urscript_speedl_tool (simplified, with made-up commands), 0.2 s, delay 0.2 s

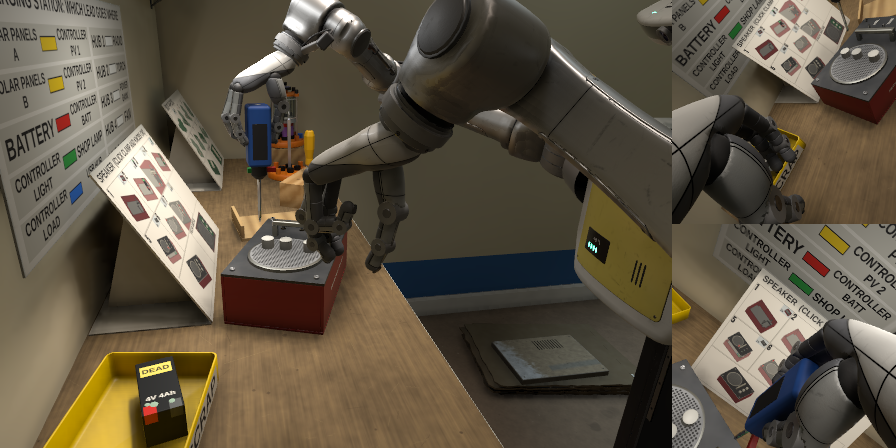R -135 165 846, 0 100 -2, -96 -1 -28, 36, tips 14 23 134, 25 75 135, 7 76 135, -11 74 131. L 22 207 453, 0 100 0, 85 0 -52, 33, tips 15 -26 134, 26 -76 135, 7 -76 135, -11 -44 71. Base. Camera 1271, 1 36 93, 100 -2 0

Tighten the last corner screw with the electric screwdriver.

right: speedl(in_tool([-0.097, -0.047, 0.038, 0.00, -0.01, 0.06]), a=5)
right: rq_move(204)
right: set_thumb([0.000, 0.000, 0.000])
right: set_index([0.000, 0.000, 0.000])
right: set_middle([0.000, 0.000, 0.000])
right: set_ring([0.000, -0.005, -0.003])
left: speedl(in_tool([0.003, -0.001, -0.001, 0.00, 0.00, 0.00]), a=5)
left: rq_move(172)
left: set_thumb([0.000, 0.000, 0.000])
left: set_index([0.000, 0.000, 0.000])
left: set_middle([0.000, 0.000, 0.000])
left: set_ring([0.000, 0.000, 0.000])
set_base([0.000, 0.000, 0.00])
